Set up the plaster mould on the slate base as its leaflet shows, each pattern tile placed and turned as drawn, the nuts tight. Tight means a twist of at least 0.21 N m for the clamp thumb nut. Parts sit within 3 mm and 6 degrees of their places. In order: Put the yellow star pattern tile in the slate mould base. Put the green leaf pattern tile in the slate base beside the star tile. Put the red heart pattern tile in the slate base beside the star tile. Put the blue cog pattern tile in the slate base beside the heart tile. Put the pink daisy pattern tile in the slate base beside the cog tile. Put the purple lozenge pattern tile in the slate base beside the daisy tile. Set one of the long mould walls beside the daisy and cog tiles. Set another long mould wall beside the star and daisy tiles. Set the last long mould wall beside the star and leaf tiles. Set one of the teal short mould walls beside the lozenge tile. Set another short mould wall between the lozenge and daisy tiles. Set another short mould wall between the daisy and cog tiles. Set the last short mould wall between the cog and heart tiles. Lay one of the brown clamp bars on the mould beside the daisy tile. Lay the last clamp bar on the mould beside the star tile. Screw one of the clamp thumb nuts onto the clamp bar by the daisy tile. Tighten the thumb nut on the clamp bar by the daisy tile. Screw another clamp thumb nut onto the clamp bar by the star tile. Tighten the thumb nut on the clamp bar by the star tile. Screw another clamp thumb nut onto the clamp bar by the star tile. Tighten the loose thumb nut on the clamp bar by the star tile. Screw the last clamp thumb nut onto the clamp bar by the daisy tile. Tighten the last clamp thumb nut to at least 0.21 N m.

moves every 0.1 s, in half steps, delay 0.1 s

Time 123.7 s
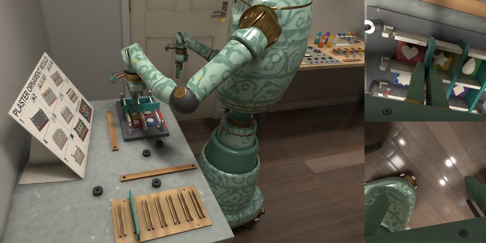C535 R508673623500600500515500599110e570631587 L460647480500600500471500596005e507601425

L501506498
L500508500
L500508500502500501500
L502510501
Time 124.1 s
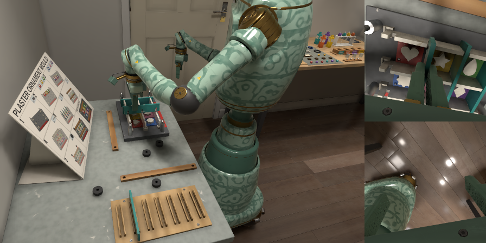C535 R508673623500600500515500599110e570631587 L460648480500600500471500596005e507601425

L502510501
L500510500
L501510498
L501510498
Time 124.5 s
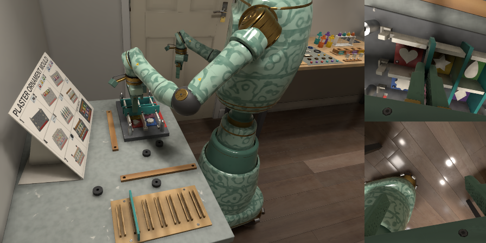C535 R508673623500600500515500599110e570631587 L460651480499600500471500596005e508603425

L500508500
L500508500
L500510500
L500510500
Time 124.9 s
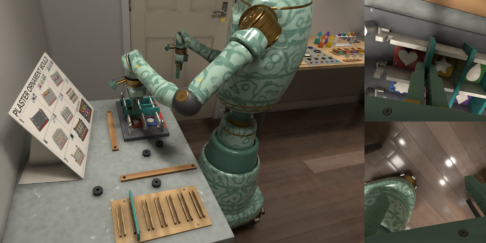C535 R508673623500600500515500599110e570631587 L460653480499600500471500596005e509604426

L500508500
L503508500
L503510500
L500510500
